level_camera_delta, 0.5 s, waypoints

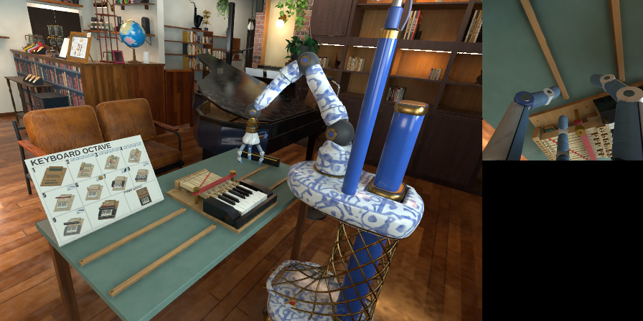R 86 532 1313, 2 100 1, 4 1 -100, 67, tips 0 -14 147, 48 28 146, -48 29 147. Base. Camera 650, 3 38 92, 100 -8 0

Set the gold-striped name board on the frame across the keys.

R585521680499566498501t500501500i500500500m500500500 B500500500
